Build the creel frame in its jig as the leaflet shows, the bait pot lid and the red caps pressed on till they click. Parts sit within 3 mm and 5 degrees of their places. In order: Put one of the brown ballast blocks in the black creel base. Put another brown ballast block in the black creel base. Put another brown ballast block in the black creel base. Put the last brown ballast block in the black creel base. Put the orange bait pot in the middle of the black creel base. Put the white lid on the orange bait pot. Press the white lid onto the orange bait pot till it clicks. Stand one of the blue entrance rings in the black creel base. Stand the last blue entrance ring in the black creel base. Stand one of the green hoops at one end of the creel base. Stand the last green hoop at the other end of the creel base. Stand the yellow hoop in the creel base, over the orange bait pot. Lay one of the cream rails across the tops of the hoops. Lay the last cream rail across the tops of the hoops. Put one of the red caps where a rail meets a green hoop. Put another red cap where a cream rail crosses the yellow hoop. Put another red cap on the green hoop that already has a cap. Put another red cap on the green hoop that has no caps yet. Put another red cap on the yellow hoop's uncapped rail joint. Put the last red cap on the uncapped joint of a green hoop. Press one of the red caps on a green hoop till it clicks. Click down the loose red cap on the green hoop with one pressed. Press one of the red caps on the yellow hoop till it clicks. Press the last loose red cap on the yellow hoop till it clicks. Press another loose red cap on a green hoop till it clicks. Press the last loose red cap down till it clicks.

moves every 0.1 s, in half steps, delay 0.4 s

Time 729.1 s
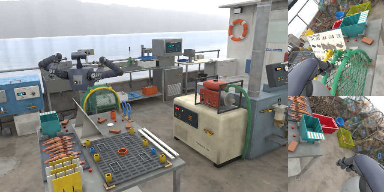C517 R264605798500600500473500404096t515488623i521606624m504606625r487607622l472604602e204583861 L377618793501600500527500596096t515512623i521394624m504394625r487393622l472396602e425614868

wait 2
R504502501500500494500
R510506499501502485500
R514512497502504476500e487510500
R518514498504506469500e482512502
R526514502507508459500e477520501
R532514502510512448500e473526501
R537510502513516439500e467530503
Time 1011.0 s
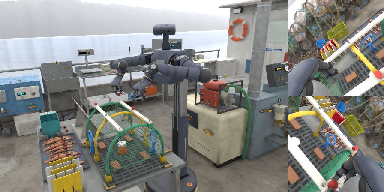C517 R447614641512599512429517432006t516532624i516562625m507545564r490542557l478541552e431570729 L487604569500600499590500543038t515479624i524427625m507427625r490460566l479461560e588567563

hold
hold
hold
R501508502496502501500
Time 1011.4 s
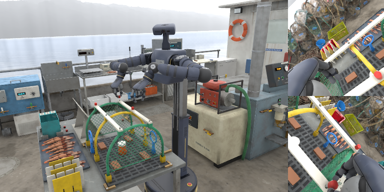C517 R447618640512599512428517433006t516532624i516562625m507545564r490542557l478541552e431572728 L487604569500600499590500543038t515479624i524427625m507427625r490460566l479461560e588567564

R503516503495502504500
R503520503495500504500
R504520501
R504520501
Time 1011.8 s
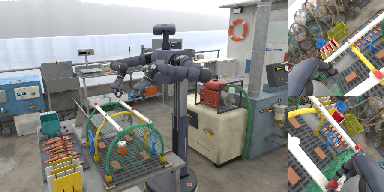C517 R447618640512599511428517433006t516532624i516562625m507545564r490542557l478541552e431572728 L487604569500600500590500543038t515479624i524427625m507427625r490460566l479461560e588567563

R502518499t500506499i501494499
R500510500
hold
hold
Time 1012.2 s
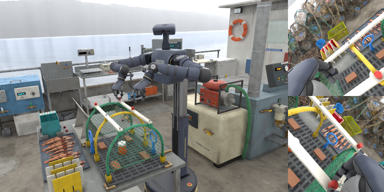C517 R448623641510599508427513432006t516532624i515562625m507545564r490542557l478541552e431575729 L487604569500600499590500543038t515479624i524427625m507427625r490460566l479461560e588567563

hold
Rt500504499i500495499
Rt500501500i500499500
Rt500499500i500501500
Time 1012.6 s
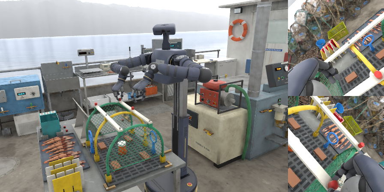C517 R448624640510599508428513432006t515532624i516562625m507545564r490542557l478541552e432576729 L487604569500600499590500543038t515479624i524427625m507427625r490460566l479461560e588567563

Rt500498500i500502500
Rt500497500i500504500
Rt500496500i500505500
Rt500493500i500506500m500501503r500498503l500499503
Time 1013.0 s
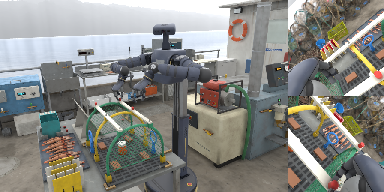C517 R448624640510599508428513432007t515531625i515562625m507545564r490542557l478541552e432576729 L487604569500600499590500543038t515479624i524427625m507427625r490460566l479461560e588567563

Rm500500506r500497504
Rr500499506
Rm499499505r500500505l501498503
Rm499499504l501498503
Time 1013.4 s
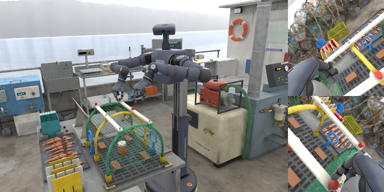C517 R448625640510599509428513432013t515528625i515567625m507545564r490542557l478541552e432576729 L487604569500600499590500543038t515479624i524427625m507427625r490460566l479461560e588567563

Rm500500502r500500502
R501498502m500500502r500500502l500500502
R501482502
R500466500
